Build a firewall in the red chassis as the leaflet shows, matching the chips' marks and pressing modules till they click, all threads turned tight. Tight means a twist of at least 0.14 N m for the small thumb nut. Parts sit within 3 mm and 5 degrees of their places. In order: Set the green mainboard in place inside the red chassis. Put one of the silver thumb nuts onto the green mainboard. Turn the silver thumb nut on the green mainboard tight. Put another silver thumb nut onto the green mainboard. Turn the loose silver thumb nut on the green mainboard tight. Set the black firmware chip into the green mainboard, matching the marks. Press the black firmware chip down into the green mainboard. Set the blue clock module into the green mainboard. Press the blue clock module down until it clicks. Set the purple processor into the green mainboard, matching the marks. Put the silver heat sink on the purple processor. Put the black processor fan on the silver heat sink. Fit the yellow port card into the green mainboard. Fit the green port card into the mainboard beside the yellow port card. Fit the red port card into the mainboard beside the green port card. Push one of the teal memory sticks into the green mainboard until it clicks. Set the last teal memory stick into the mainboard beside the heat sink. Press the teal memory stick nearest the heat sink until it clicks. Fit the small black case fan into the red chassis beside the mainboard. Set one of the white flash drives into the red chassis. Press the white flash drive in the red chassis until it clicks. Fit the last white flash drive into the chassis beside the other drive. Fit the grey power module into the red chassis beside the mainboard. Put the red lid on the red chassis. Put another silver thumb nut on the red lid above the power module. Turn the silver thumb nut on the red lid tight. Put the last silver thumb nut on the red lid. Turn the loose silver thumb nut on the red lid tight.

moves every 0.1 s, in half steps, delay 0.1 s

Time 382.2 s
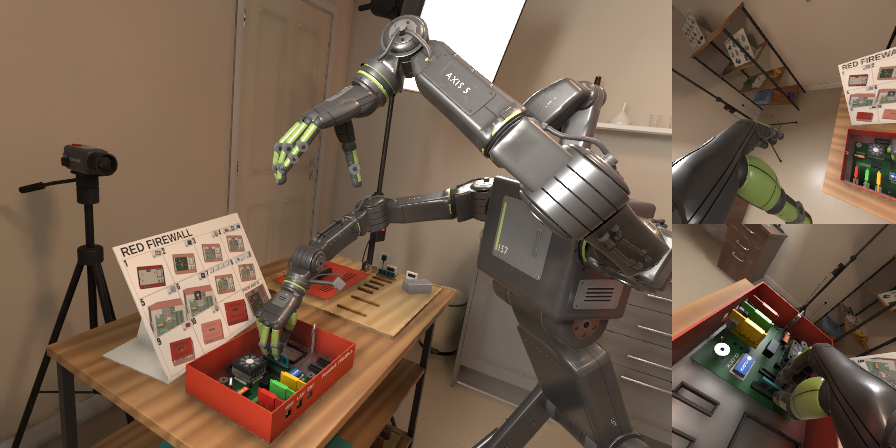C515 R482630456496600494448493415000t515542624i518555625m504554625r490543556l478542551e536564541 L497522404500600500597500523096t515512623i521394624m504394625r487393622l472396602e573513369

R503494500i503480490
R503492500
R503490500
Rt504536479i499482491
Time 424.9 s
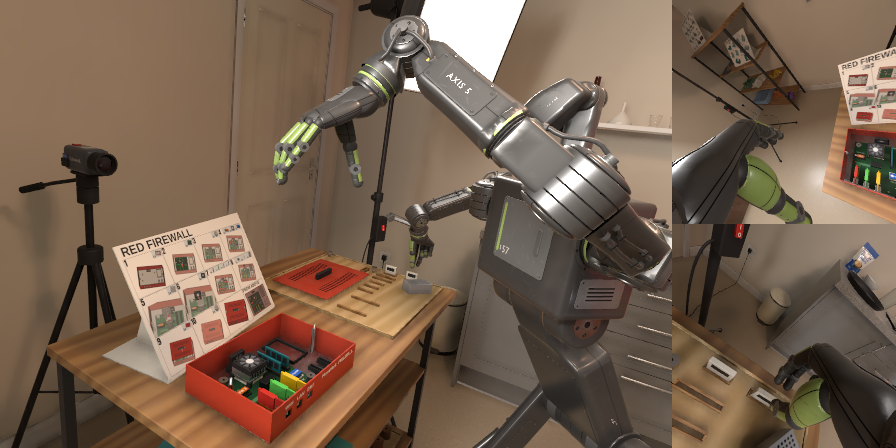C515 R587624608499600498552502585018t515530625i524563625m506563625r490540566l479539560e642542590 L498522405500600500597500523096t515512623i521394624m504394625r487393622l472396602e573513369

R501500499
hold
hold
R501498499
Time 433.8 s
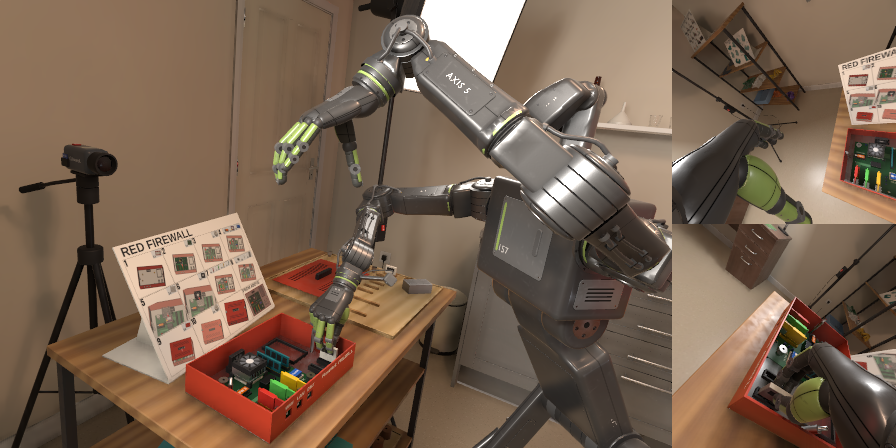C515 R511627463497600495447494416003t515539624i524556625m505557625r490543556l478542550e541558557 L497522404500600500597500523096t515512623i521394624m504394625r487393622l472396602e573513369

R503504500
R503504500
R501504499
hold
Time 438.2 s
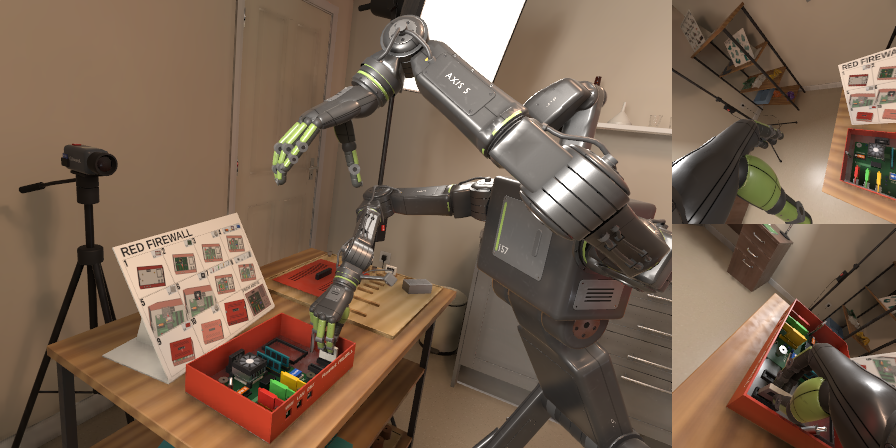C515 R511627463496600494449493414003t515538624i523555625m507556625r490543556l478542550e542558558 L497522404500600500597500523096t515512623i521394624m504394625r487393622l472396602e573513369

R503496500500506500500
R503496497501508501500
R503496497503506500500
R503496497503504500500
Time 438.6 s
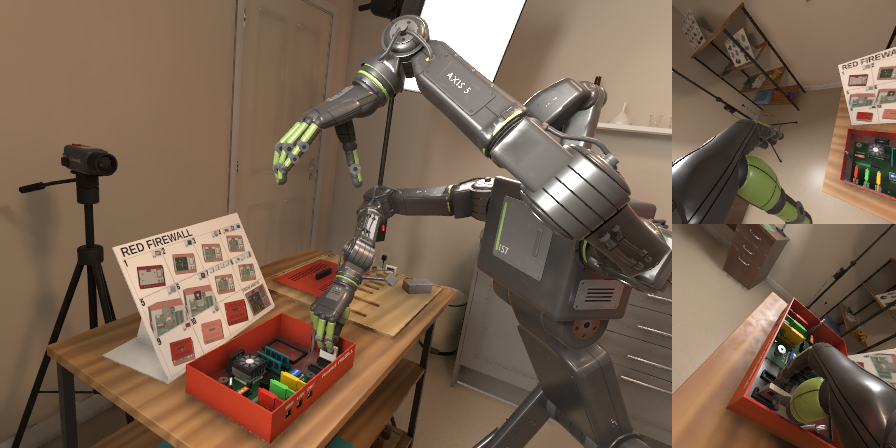C515 R511627463495600495445493417003t515538624i523556625m507556625r490543556l478542550e542559557 L497522404500600500597500523096t515512623i521394624m504394625r487393622l472396602e573513369

Rt504516494m499493497
hold
hold
R503502500
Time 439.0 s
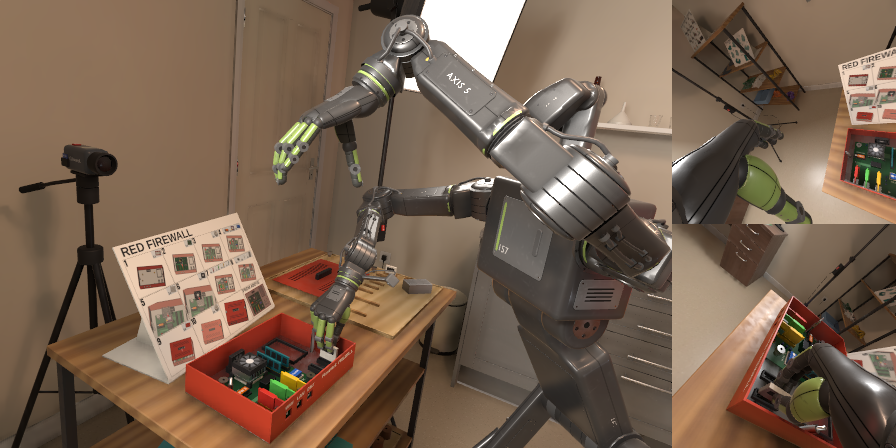C515 R511626462495600496444494417003t516538624i523556625m507556625r490543556l478542550e542559557 L497522404500600500597500523096t515512623i521394624m504394625r487393622l472396602e573513369

R503506500500498500500
R503506500t504516494
R501504501500498500500
R501504501
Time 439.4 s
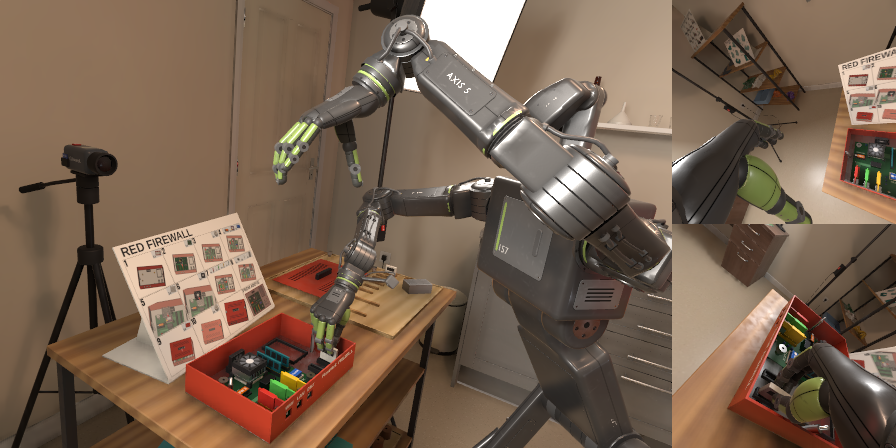C515 R511628462496600496445494417003t516538624i523556625m506556625r490543556l478542550e542560557 L497522404500600500597500523096t515512623i521394624m504394625r487393622l472396602e573513369

R503504500
R503502500
Re497496497
hold
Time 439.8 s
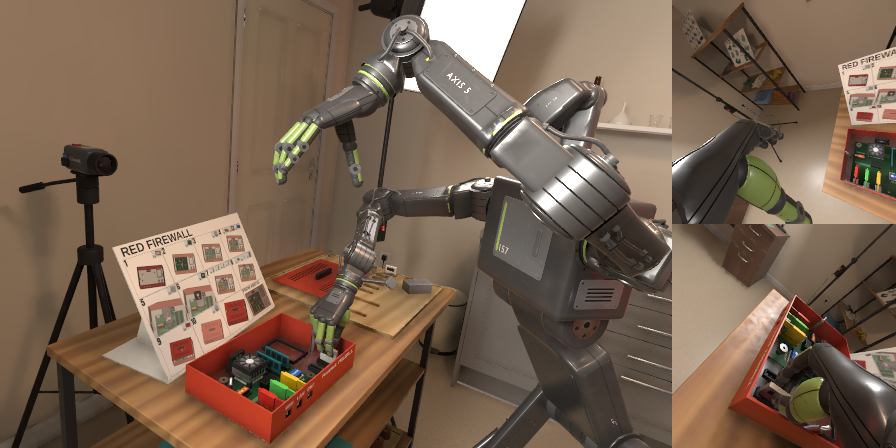C515 R511628462495600495445494417003t516538624i523556625m506556625r490543556l478542550e542560557 L497522404500600500597500523096t515512623i521394624m504394625r487393622l472396602e573513369

hold
Rt504519492i498489495m499492496l500500501
Rt505530485i497483492m499486492r500499501
Rt506536480i497480490m499483490
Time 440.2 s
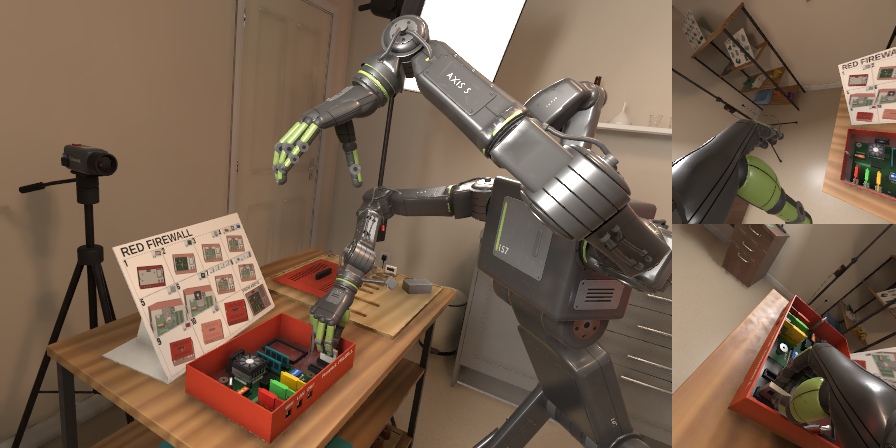C515 R511628462496600495445494417002t517539624i522556625m507556625r490543556l478542551e542559557 L497522404500600500597500523096t515512623i521394624m504394625r487393622l472396602e573513369

R503502500r500500499
R503506500r500501499
R501512501m502487493
R501516501
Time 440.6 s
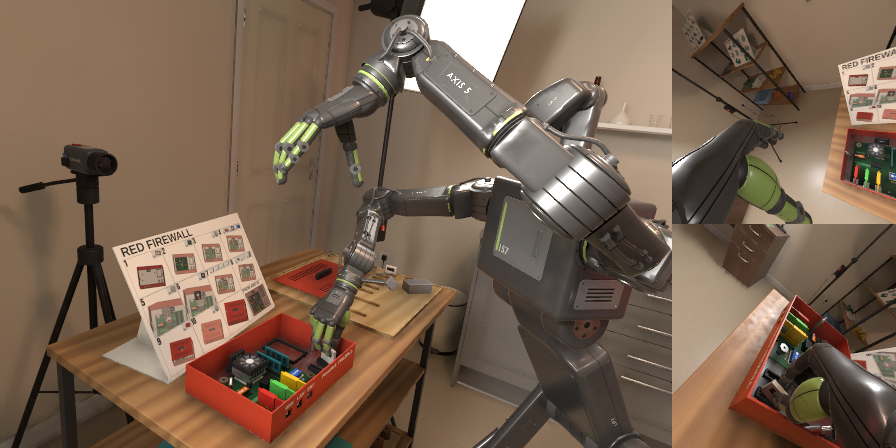C515 R511628462495600495445493417000t517540624i518557625m503553624r490543556l478542551e542560557 L498522404500600500597500523096t515512623i521394624m504394625r487393622l472396602e573513369

R501522501
R504526501
R504530501t503535481i501480492m499486492
R504532501
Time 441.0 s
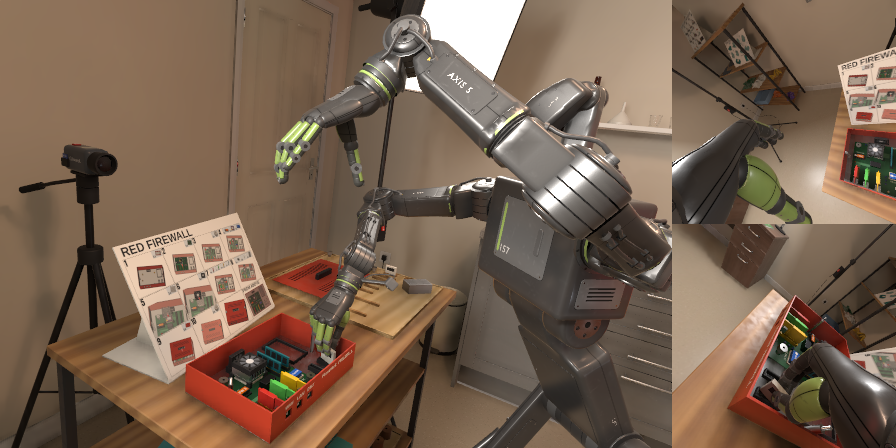C515 R510629462494600494445492417001t518540623i519557625m506554624r490543556l478542551e542560557 L498521405500600500597500523096t515512623i521394624m504394625r487393622l472396602e573513369

R506534503
hold
hold
R507528501
R507522501
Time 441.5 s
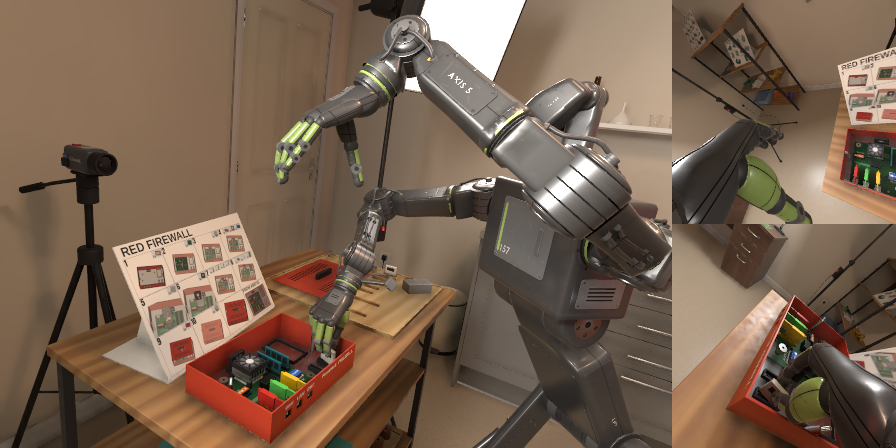C515 R510629462494600494445492417001t518540623i521557626m506554624r490543556l478542551e542560557 L498522405500600500597500523096t515512623i521394624m504394625r487393622l472396602e573513369

R507518501
R507516501
hold
hold
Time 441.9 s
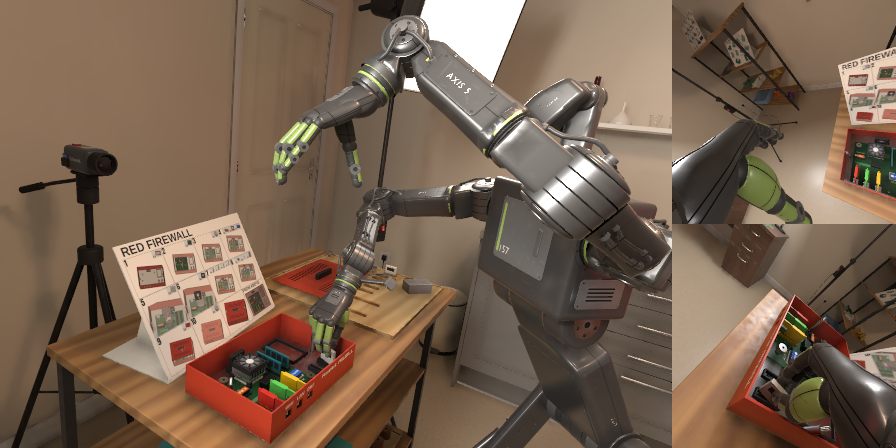C515 R510628462495600495445493417001t518540623i521557626m506554624r490543556l478542551e542560557 L497522404500600500597500523096t515512623i521394624m504394625r487393622l472396602e573513369

R507506501
R507496501
R506494500
R504492498
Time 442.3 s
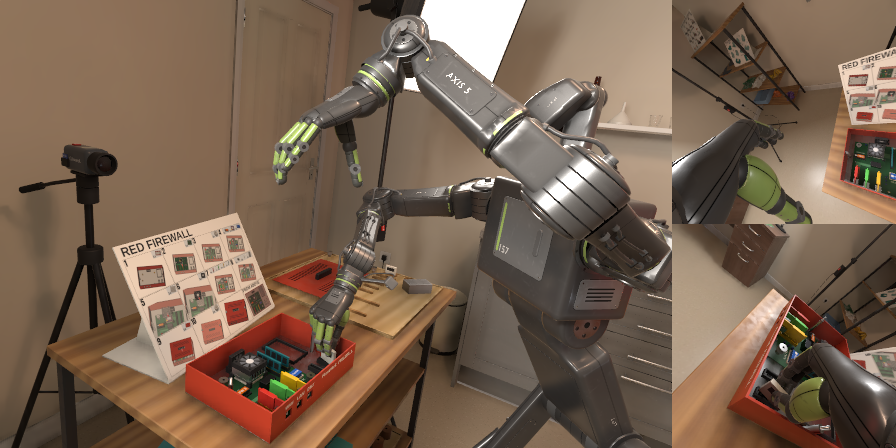C515 R511628462496600495445494416001t518540623i521558626m506554624r490543556l478542551e542560557 L497522404500600500597500523096t515512623i521394624m504394625r487393622l472396602e573513369

hold
hold
hold
R501498501
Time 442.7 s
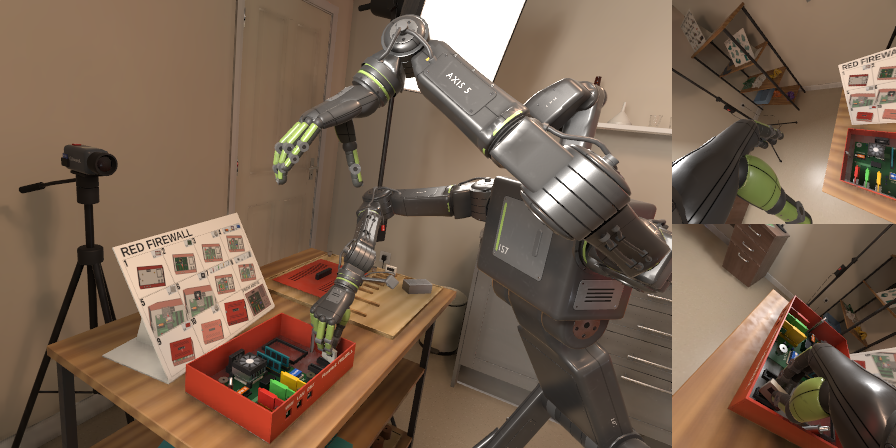C515 R511627462496600496445494417001t518540624i521558626m506554624r490543556l478542551e542559557 L498522404500600500597500523096t515512623i521394624m504394625r487393622l472396602e573513369

Rt501532483i499481491m499486492l500500499
R503496500t500527487i499484493m499489494
R503494500501500501500t500523489i498486494m499490494
R500494500506498503500t500521491i496489496m499490495
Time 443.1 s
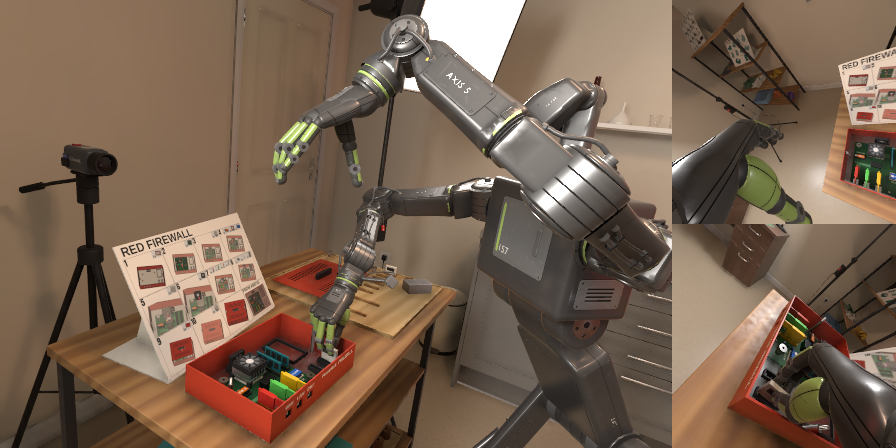C515 R511627463496600496445494417002t517539624i524556625m506555625r490543556l478542551e542559557 L497522404500600500597500523096t515512623i521394624m504394625r487393622l472396602e573513369

R497494500510494504500t501520492i498490496m500491495
Rt501518493
Ri499491497m500492496
Rt501517494
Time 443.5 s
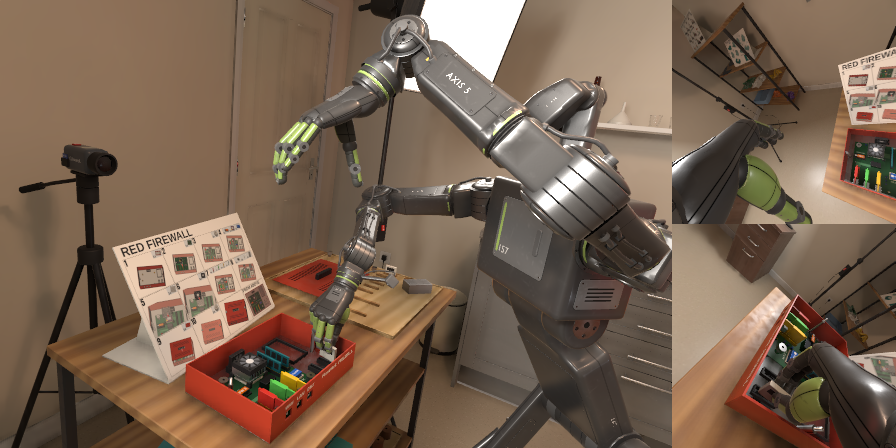C515 R510627463494600500447497415003t517538624i523557625m506555625r490543556l478542550e541558556 L497522404500600500597500523096t515512623i521394624m504394625r487393622l472396602e573513369

Ri499492497m500493496
Rt501516494
R503498500497496503500
R503498500492492503500t502516494
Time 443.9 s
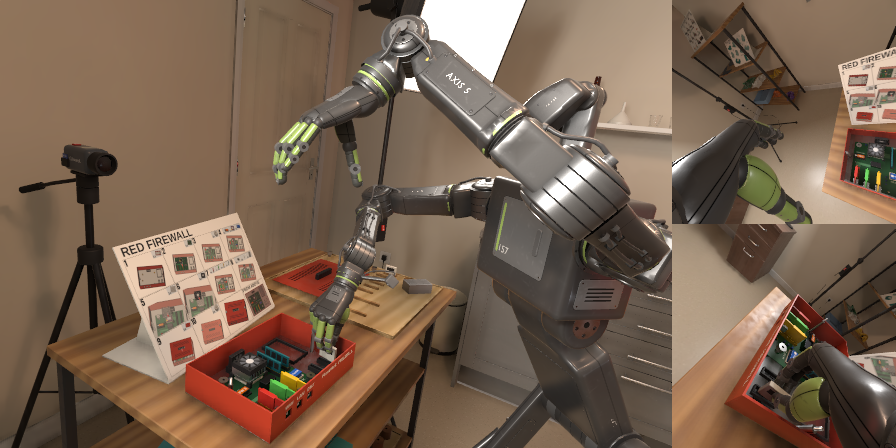C515 R510627463494600500448497415003t517538624i523557625m507556625r490543556l478542550e541558556 L497522404500600500597500523096t515512623i521394624m504394625r487393622l472396602e573513369

R504500501490490502500
R504498501490488502500
R504498501489490503500
R501498501492492503500
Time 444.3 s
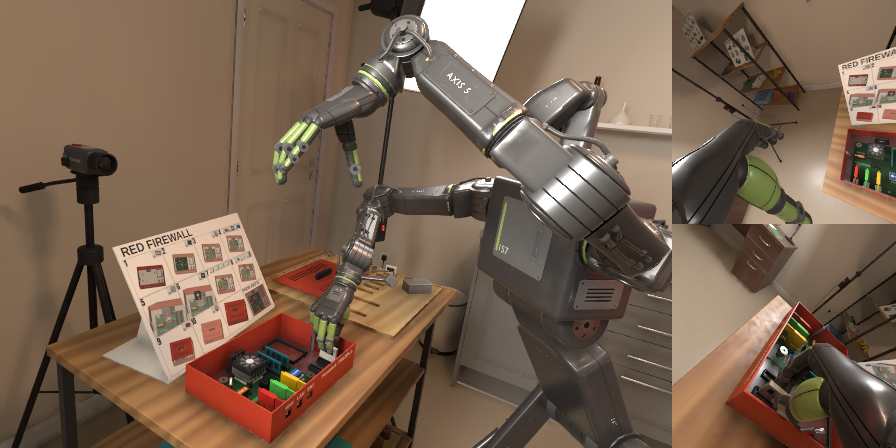C515 R511627463492599492455489411003t518538624i523557625m507556625r490543556l478542550e543558559 L497522404500600500597500523096t515512623i521394624m504394625r487393622l472396602e573513369

R503498500496494502500
hold
Ri499492497
Rt502516494
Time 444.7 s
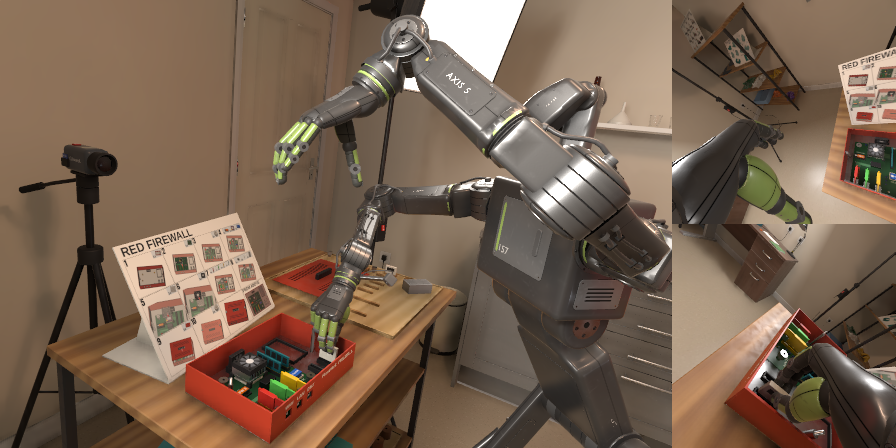C515 R510627463491599489458486410003t518538624i523557625m507556625r490543556l478542550e543558560 L497522404500600500597500523096t515512623i521394624m504394625r487393622l472396602e573513369

hold
hold
hold
R504500498
hold
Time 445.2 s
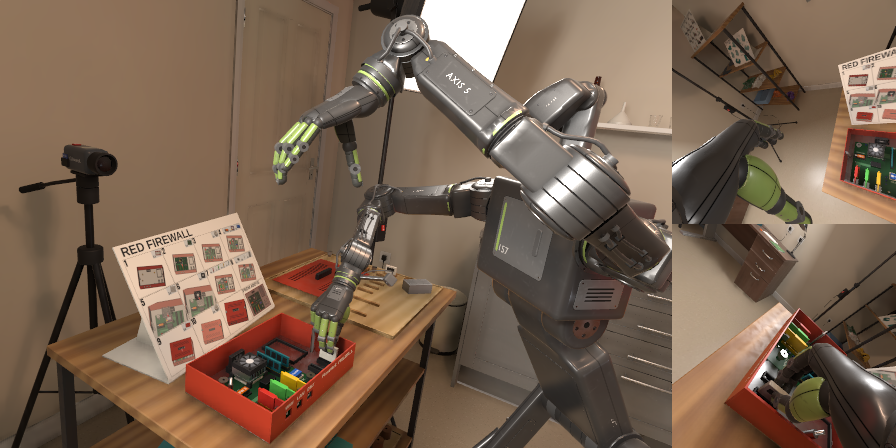C515 R511627463491599489458486410003t518538624i523557625m507556625r490543556l478542550e543558560 L497522404500600500597500523096t515512623i521394624m504394625r487393622l472396602e573513369

hold
hold
R503472500t503516494e494478497
R503444500
R500416500
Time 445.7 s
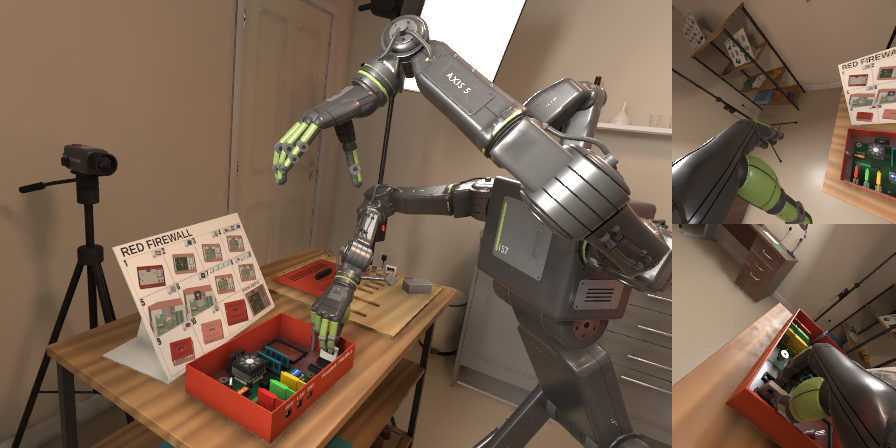C515 R511623463491599489458486410003t518538624i523557625m507555624r490543556l478542550e543554560 L497522404500600500597500523096t515512623i521394624m504394625r487393622l472396602e573513369

R502406507500504500500
R495416544500520500500
R488440584500538500500
R483464610499548499500
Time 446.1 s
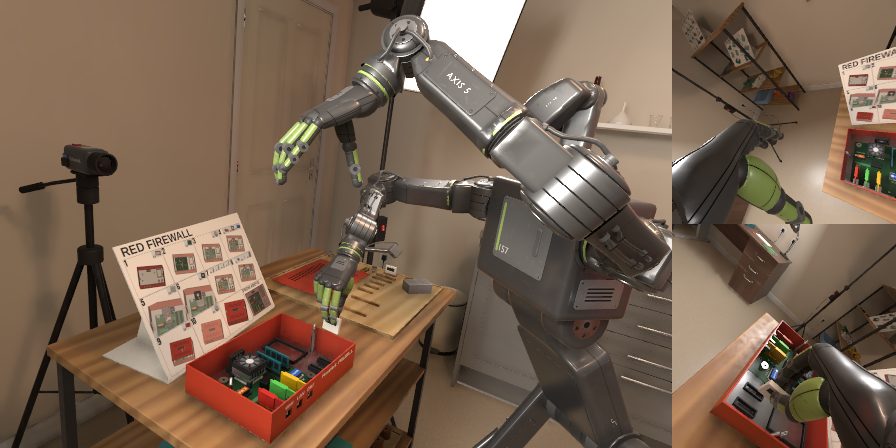C515 R510606469490599490449486415003t519538624i523557625m507555624r490543556l478542550e548547570 L497522404500600500597500523096t515512623i521394624m504394625r487393622l472396602e573513369

R485480620500552497500e567488567
R487492621501556499500e568490559
R487496618501556501500
R492498618500558500500
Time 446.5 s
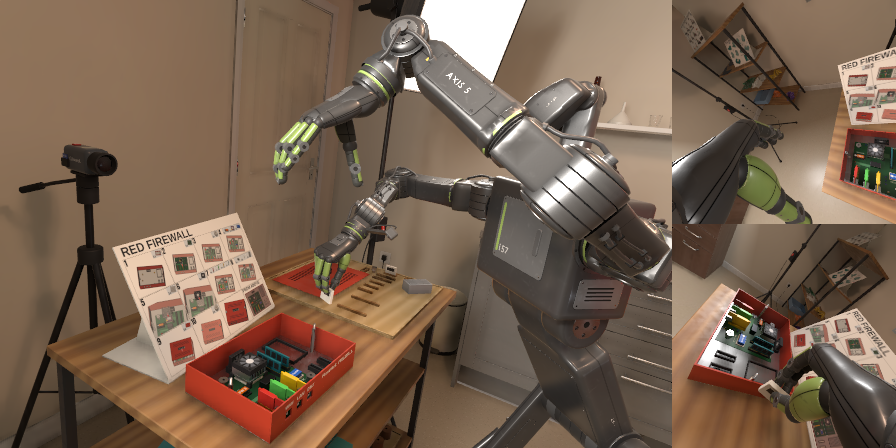C515 R506602495487599494420486442003t519538624i523557625m507555624r490543556l478542550e564545584 L497522405500600500597500523096t515512623i521394624m504394625r487393622l472396602e573513369

R497498619501558499500
R502498619501558499500
R508498619501560501500
R516498618501560501500
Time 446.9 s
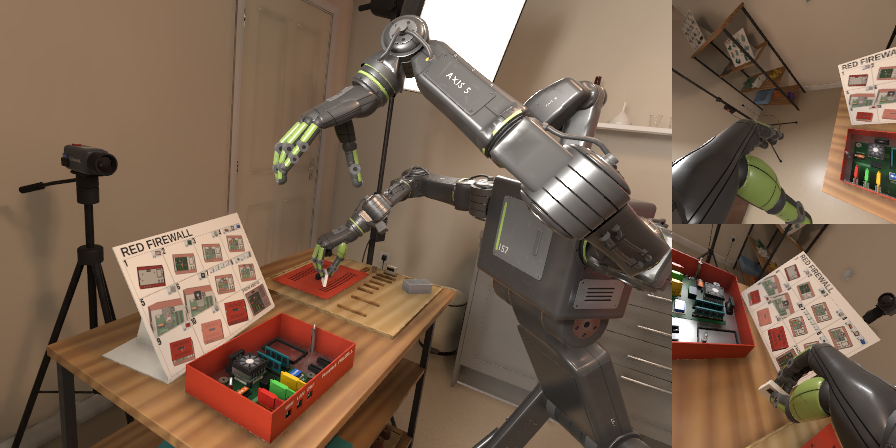C515 R505602522486599499403486482003t519538624i523557625m507555624r490543556l478542550e579544592 L497522405500600500597500523096t515512623i521394624m504394625r487393622l472396602e573513369

R523498616501560499500
R533500615501562499500
R544498611501562499500
R555498605501562499500t503516493e560494514
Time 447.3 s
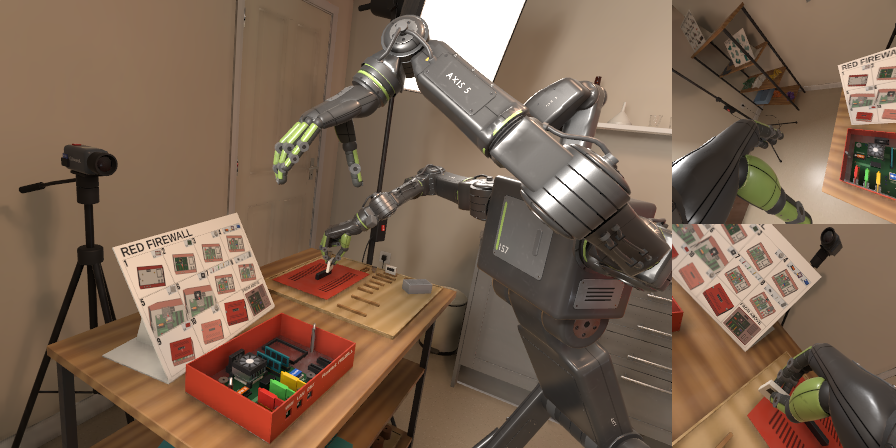C515 R511602548488599505405487528003t519538624i523557625m507555624r490543556l478542550e593541596 L497522405500600500597500523096t515512623i521394624m504394625r487393622l472396602e573513369

R564498602501562499500e560496512
R575498596500562500500e563496506
R582498589500562500500e562492503
R590500580501562499500e561494502
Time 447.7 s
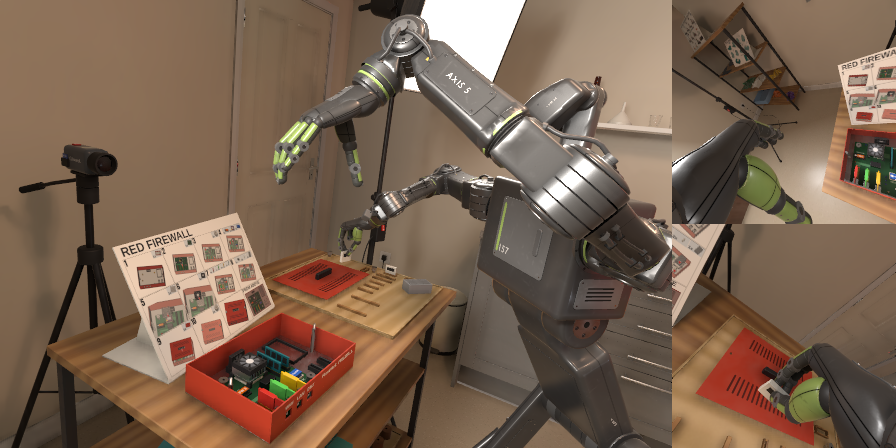C515 R525602570491599509428487568003t520539624i523558626m507555624r490543556l478542550e608540597 L497522405500600500597500523096t515512623i521394624m504394625r487393622l472396602e573513369

R597498575501562499500
R602498569501562499500
R603498565500562497500
R604500561500562497500e566496490
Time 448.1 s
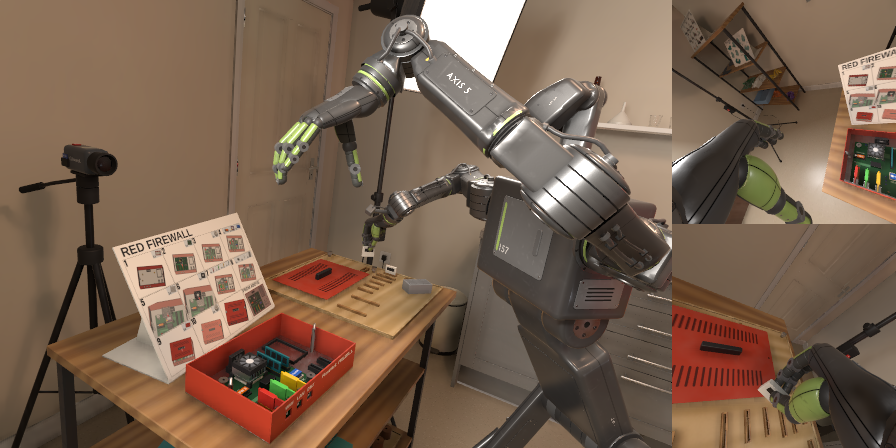C515 R546602587496599513466487593003t520539624i523558626m507555624r490543556l478542550e622538596 L497522404500600500597500523096t515512623i521394624m504394625r487393622l472396602e573513369

R607502558501562499500e565496486
R610508555501562499500e560498482
R610518552499560499500e563498479
R601536547499556499500e549500482
